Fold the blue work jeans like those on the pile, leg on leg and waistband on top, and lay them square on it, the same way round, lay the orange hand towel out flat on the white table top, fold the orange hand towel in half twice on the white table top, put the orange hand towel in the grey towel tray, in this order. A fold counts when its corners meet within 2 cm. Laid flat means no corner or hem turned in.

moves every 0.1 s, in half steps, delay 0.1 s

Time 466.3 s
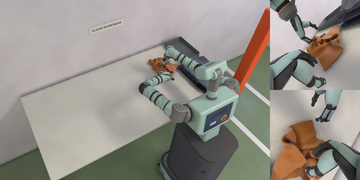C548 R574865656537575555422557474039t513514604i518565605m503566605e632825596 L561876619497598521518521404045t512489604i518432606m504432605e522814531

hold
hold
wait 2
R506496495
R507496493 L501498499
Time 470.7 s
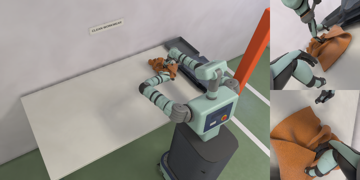C548 R584878662543585531411546497040t513513604i518566605m503566605e632822596 L561876619497598521518521404045t512489604i518432606m504432605e523814531

R509498492494514514500
R509498492494514514500
R507498493495516515500
R506498495496514514500
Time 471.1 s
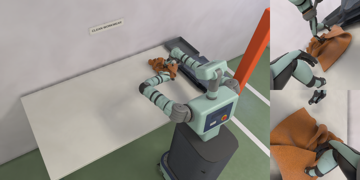C548 R584878662537590523407537506040t513513604i518566605m503566605e638828599 L561876619497598521518521404045t512489604i518432606m504432605e523814531

R506498495497510511500
R505498493497508508500
R505498493497506506500
hold
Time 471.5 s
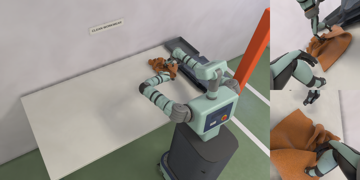C548 R585879661532593518405530512040t513513604i518566605m503566605e643833599 L561876619497598521518521404045t512489604i518432606m504432605e523814531

R502496496
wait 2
R502496496t500502500i500498500m500498500
Rt500506499i500497500m500499500
R499496496t501513498i500493499m500496499
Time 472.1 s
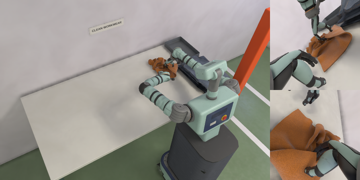C548 R585879661531593517405529513039t513513604i518565605m503565605e643833599 L561876619497598521518521404045t512489604i518432606m504432605e523814531

Rt501519496i499488498m500494499
R499496496500500497500t501517496i499489498m500493499
Rt501512497i500491498m500494499
R500494494t501507498i500494499m500494499
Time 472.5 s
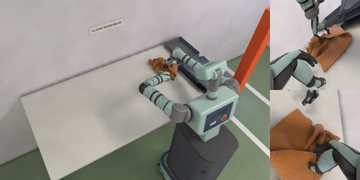C548 R584879661532593517405530513014t513530601i517554603m503559604e641832599 L561876619497598521518521404045t512489604i518432606m504432605e523814531

Rt500503500
R500494497i500497500m500497500
R500494497499500499500t500502500m500498500
R500494494500500497500i500497500m500498501
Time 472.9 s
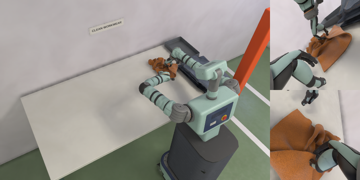C548 R584879661532593517406531512004t514535601i517550603m503554603e640831599 L561876619497598521518521404045t512489604i518432606m504432605e523814531

R500494494t500504499i500496499m500497500
R500494494i500495499
R500494494t500507498i500494498m500497499
R500496494499500499500t500508497i500493498m500497499
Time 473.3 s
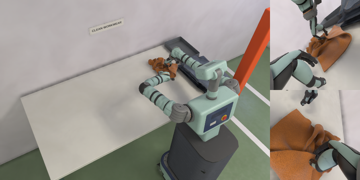C548 R583878662534593517406532512002t514535601i518549603m503551603e639829599 L561876619497598521518521404045t512489604i518432606m504432605e523814531

R500496494t501509497i499492498m500497500
R500494494
R500494494501500499500t501510496m500497499
Rt501511496i500491497
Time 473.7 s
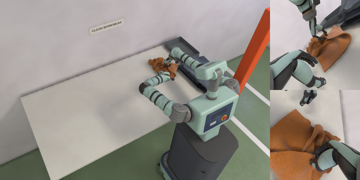C548 R582878662534593516406533512001t514535602i517548604m503549603e636826598 L561876619497598521518521404045t512489604i518432606m504432605e523814531

R503494494
R502494493499500499500m501497500
R502494493i500490497
R502492493501500499500t501512495i499490496
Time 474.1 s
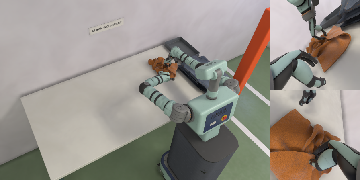C548 R582878662535592516407534512000t514536602i518548604m503547603e633822597 L561876619497598521518521404045t512489604i518432606m504432605e523814531

Ri499490496m500497499e500502500
R506496492i499490496
hold
Rm500497499
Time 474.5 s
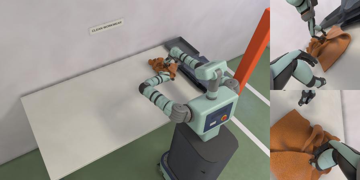C548 R581878662536592516407534512000t514535602i517548605m504547604e633822597 L561876619497598521518521404045t512489604i518432606m504432605e523814531

hold
Rt501513495
Ri499489496
hold
Rm500496499
Rt501514494
Rm500496498
Ri500488495 L501496499500502500500
L501496501499506501500
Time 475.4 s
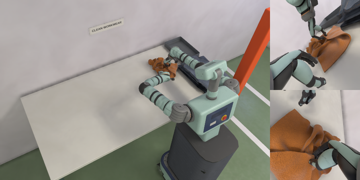C548 R581878662536592516407534512000t514535603i517548605m503546604e633822597 L561876619497598521518521404045t512489604i518432606m504432605e523814531

R505496493499500501500 L503498506499510501500e505490506
R505496493500502503500 L501498510497514500500
R505494493500502503500 L499498511497520500500
R507494493500502503500 L501498513496524501500
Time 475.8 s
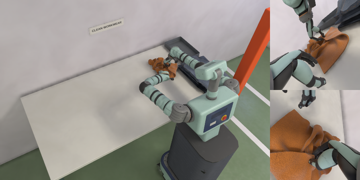C548 R581878662535592516407533513000t514535603i518548605m503546604e634823598 L561876621498598519510519402045t512489604i518432606m504432605e523812532

R506492492500502503500 L502498511496524501500
R507494493498502504500 L502500511497524500500
R507494493 L502500511497526500500m500501500
R506492492500502503500 L502500509494526500500
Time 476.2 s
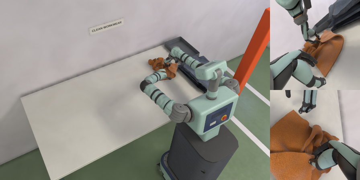C548 R582877662533593515406531514000t514535603i518548605m503546604e637826599 L561877624501599516492516402045t512489604i518432606m504432605e525810534

R506492492500502503500 L502502509494526500500t500499500i500501500
R507492493498502504500 L502502509496526501500
R506492495 L503502506497524503500
R506492495500502503500 L501504504499524501500
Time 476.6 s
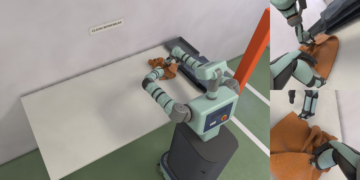C548 R582877661531594513406529515000t514535603i518548605m503546604e640829600 L562878627503599512472512405044t512489604i518433606m504433605e528808536

R506490492498502504500 L501508501497522500500
R506490492498504507500 L501512499496514501500
R507490493497504508500 L503518497496506501500
R509488495497504508500 L504522499496502501500
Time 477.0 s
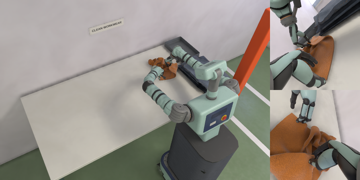C548 R583875661528595512405526517000t514536603i518548605m503545604e642831600 L562880628504600509458510410043t512489604i518433606m504433605e529816537

R509488495498504507500 L503520497
R506490495500504506500 L503516497499500501500
L500508497
L500506497
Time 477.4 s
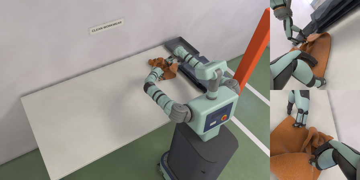C548 R584874661523597510404521519000t514536603i518548605m503545604e646834601 L562885628504600506457507410044t512489604i518433606m504433605e531819538

L500506497t501499500
R501498499 Li499500500
hold
Lt501497500i500502500m500501500
L500504494503500500500t501491499i500506499m500503499
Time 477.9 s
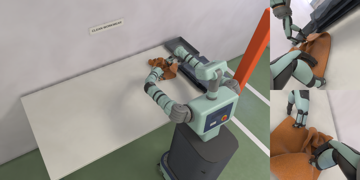C548 R584874660523597510404521520000t514536603i518548605m503545604e646834601 L562885628503600506457506410043t512489604i518433606m504433605e532820538

L499502493504500499500t501484498i500511498m500505499
Lt502480497i500512498m500507499
L500500494504500499500t501483496i500511498m500507499
L500498492504500499500t501490498m500506500
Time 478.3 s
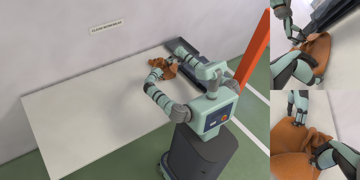C548 R584874661523597510404521520000t514536603i518548605m503545604e646834601 L562885628504600507457508410024t513476603i518442604m504438604e531820537

L499498490503500497500i500505499m500505500
L499496493503500497500t500501501i500502500e499500499
L499498493503500500500t499503502i500501501
L499498493503500500500t499504502i500500501m500501501
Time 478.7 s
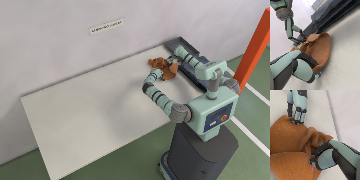C548 R584874661523597510404521520000t514536603i518548605m503545604e646834601 L562885627505599510457511410009t514467601i518449603m504444604e529819536

L499498493m500501501
L499498493503500497500
L499498493t500498500i500502500m500503500
L499498493503500500500
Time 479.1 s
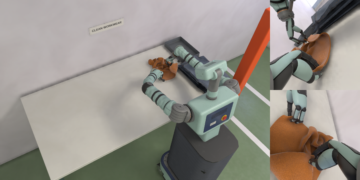C548 R584874661523597510404521520000t514536603i518548605m503545604e646834601 L561885626506599512457513411012t513471603i518448604m504445605e528818535

L499498493503500500500t500493498i500506499m500504499
L500498492501500499500t501491497i499508498m500504499
L500498492501500499500t501489496i499509497m500505499
Lt501489496m500505499
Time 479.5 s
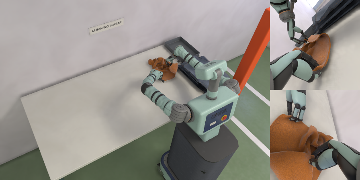C548 R584874661523597510404521520000t514536603i518548605m503545604e646834601 L561885625507599514457515411005t514467602i518451604m504448604e526818534

L500498494t501489496i500508497
L499500493t501488496i500509497m500504499
L499500493m500504499
L499500493i500510496m500505498
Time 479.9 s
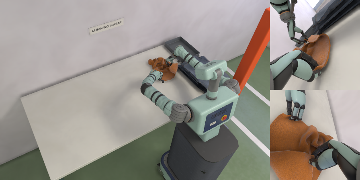C548 R584874661523597510404521520000t514536603i518548605m503545604e646834601 L561885625507599514457516411003t514466602i517451604m504450604e525818534

L499500493t501488495i499511496
L499500493i499511496
hold
hold
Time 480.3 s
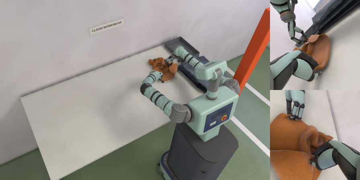C548 R584874661523597510404521520000t514536603i518548605m503545604e646834601 L560885624507599514458516411003t514466603i517451605m503450604e525818533

Lt501487495
Lm500505499
hold
hold
Li500512496m501506498
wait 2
R504488496500500503500 L500492494500498500500t501486494
R509480495500502506500 L497480494500496500500
R513470494500504508500 L493466495500494500500
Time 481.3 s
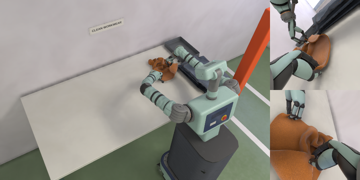C548 R584873661522597510404520520000t514536603i518548605m503545604e647835601 L560885624507599514458516411003t514467603i518452605m504451605e524817533

R515460492499506511500 L490452495500490500500
R517454492498506513500 L488444492501488499500t501485494
R517448492499508514500 L483436494501488499500
R515446492498508515500 L483434494500488500500
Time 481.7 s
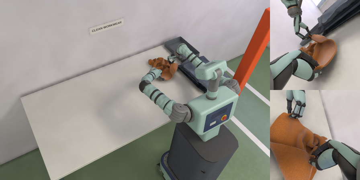C548 R587865660515599508404512523000t514536603i518548605m503545604e653837602 L557876624506599515465517408003t514467603i518452605m504452605e522808532

R512446492498508515500 L483436494501486501500i499512495m500506498
R509446495499508514500 L482436495503486500500e498454491
R506444495499506514500 L480436493504488499500e495456486
R502442493501506513500 L480436493504490499500i498512495
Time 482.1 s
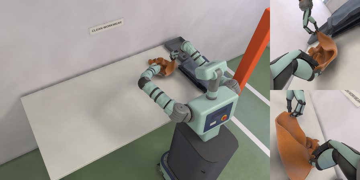C548 R589854659504600507404501530000t514536603i518548605m503546604e658838603 L553862623505598517474518405002t514467603i519452605m504452605e520797529

R500444492502506511500 L480436493504492499500
R498444491502506511500 L478438493506492500500
R496446490502506511500 L478438493506492500500
R496446490502506511500 L476438495507492499500
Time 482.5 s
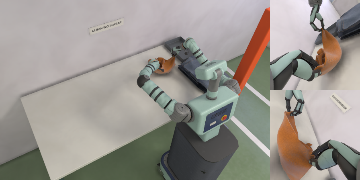C548 R589842658494599508406492534000t514536603i518548605m503546604e659836604 L548848623504598522481522404002t513467603i518452605m504452605e518789524

R493444490501506513500 L475438493507492499500
R491442490501506513500 L476438495506492500500
R491442490502506511500 L476438495504492499500e499476484
R492444488502506511500 L476438495507492499500
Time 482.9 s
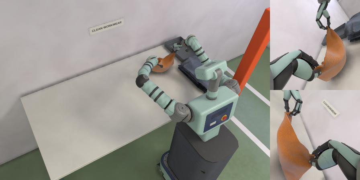C548 R587830656486598510409483538000t514536603i518548605m503546604e659833606 L542834622503596526487527404002t513467603i518452605m504452605e516783519

R492442488502506511500 L476438495507492499500
R491444490502506511500 L476438495507492499500
R489444488502504511500 L478438496507492499500
R489442488505504512500 L478438496507492499500
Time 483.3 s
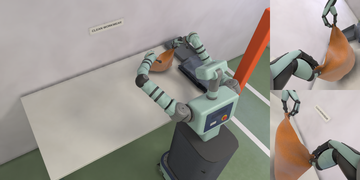C548 R584818654478597512413474542000t514536603i518548605m503546604e658829606 L536821622502595531493532405002t513467603i518452605m504452605e515778514

R491442490505506512500e483484502 L478438496508492500500
R491442490505506512500 L476438495510494502500t502485494e503482489
R489442491505504509500 L476436495510494502500
R488440492507504510500 L479436495511494501500
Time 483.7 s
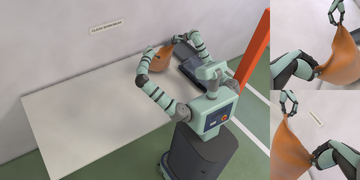C548 R581805653470594517417466545000t514536603i518548605m503546604e655825607 L531808621500593537499537407002t513466603i518452605m504451606e515774511

R488440492507506510500 L479436495511496501500
R485440492507506510500 L479436495510496502500
R483440494507504510500 L480438496511496501500
R483440494507504510500 L479440498511494501500
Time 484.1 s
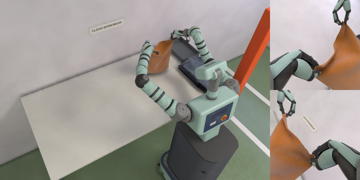C548 R578792652464591522422458546000t514536603i518548605m503546604e652818607 L525794621498590545502545410002t513466603i518452605m504451606e515771508

R483440494507504510500 L478438496511494501500
R483440494507504510500 L480436496511496501500
R482440495507506510500 L480436496511496501500
R480438496508506509500 L479438498510494502500
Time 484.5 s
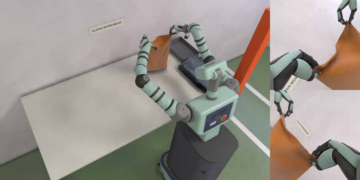C548 R573779651458587527427450546000t514537602i518548605m503546604e648810606 L520780621497585552505552415002t512466603i518452605m504451606e516769506

R480438496508504509500 L480438496510494502500e511488506
R480438496507504510500 L480436496511496501500e511488506
R479438498508506512500 L480436496511496501500
R479440498508506512500 L480438496513494502500
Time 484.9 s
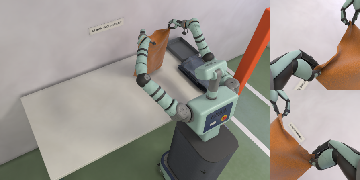C548 R568766651453582533432443546000t514537602i518548605m503546604e644801604 L515766621494581558507558419002t512466603i518452605m504451606e517766506

R479440498507504510500 L482438498513494502500i499513495
R480444496505504509500 L485444498510496502500
R483452496505504509500 L487452498508496500500
R489464497505504506500 L490464498506496500500
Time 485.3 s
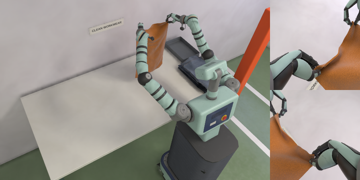C548 R563753651449577538438436546000t514537602i518548605m503546604e640791600 L510753621491576564510565424002t512466603i518452605m504451606e520765508

R493474498504502504500 L496474498504498502500
R499484499 L499486499
hold
hold
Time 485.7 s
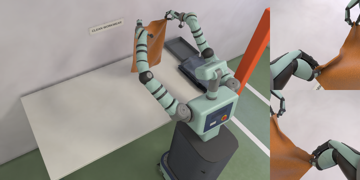C548 R560748651447575540441433545000t514537602i518548605m503546604e638786598 L508748621490574566511567426002t512466603i518452605m504451606e521764510

hold
L504496496
hold
R504498499
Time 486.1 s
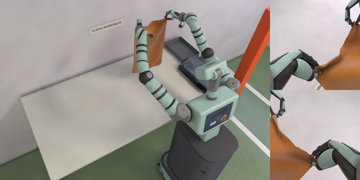C548 R560748652447574541441433545000t514537602i518548605m503546604e638786598 L508748621490574566511567426002t512466603i518452605m504451606e521764510

hold
hold
hold
hold
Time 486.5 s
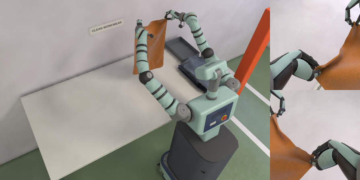C548 R560748652447574541441433545000t514537602i518548605m503546604e638786598 L508748621490574566511567426002t512466603i518452605m504451606e521764510

hold
hold
hold
hold
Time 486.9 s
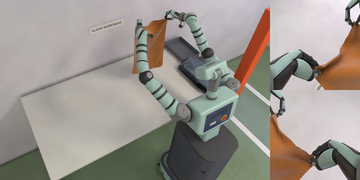C548 R560748652447574541441433545000t514537602i518548605m503546604e638786598 L508748621490574566511567426002t512466603i518452605m504451606e521764510

hold
hold
hold
hold
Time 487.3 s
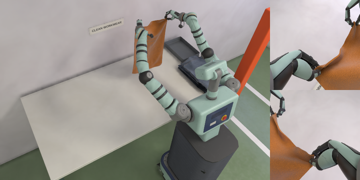C548 R560748652447574541441433545000t514537602i518548605m503546604e638786598 L508748621490574566511567426002t512466603i518452605m504451606e521764510

hold
hold
hold
hold
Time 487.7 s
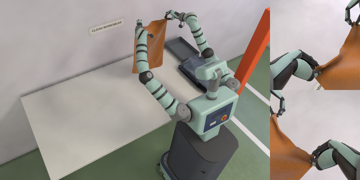C548 R560748652447574541441433545000t514537602i518548605m503546604e638786598 L508748621490574566511567426002t512466603i518452605m504451606e521764510

hold
hold
hold
hold
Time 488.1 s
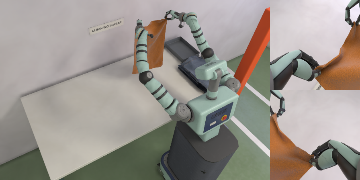C548 R560748652447574541441433545000t514537602i518548605m503546604e638786598 L508748621490574566511567426002t512466603i518452605m504451606e521764510

hold
hold
hold
hold
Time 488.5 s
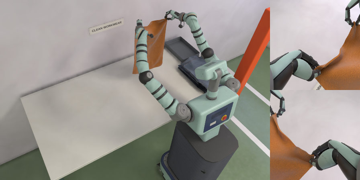C548 R560748652447574541441433545000t514537602i518548605m503546604e638786598 L508748621490574566511567426002t512466603i518452605m504451606e521764510

hold
hold
hold
hold
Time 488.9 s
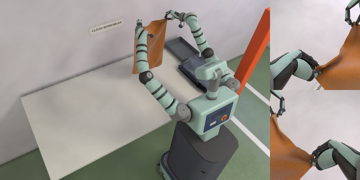C548 R560748652447574541441433545000t514537602i518548605m503546604e638786598 L508748621490574566511567426002t512466603i518452605m504451606e521764510

hold
hold
hold
hold
